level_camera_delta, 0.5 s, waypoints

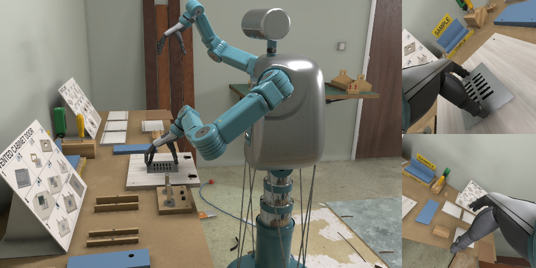R -134 154 1815, 0 100 0, -100 0 10, 96, tips 15 -12 123, 21 106 124, 4 106 125. L -151 560 1444, -1 100 0, 99 1 12, 96, tips 15 10 123, 21 -99 126, 4 -104 125. Base. Camera 602, 0 29 96, 100 -1 0

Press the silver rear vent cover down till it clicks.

R500500500 L500524500499500499500t500500500i501494498m500499500 B500500500
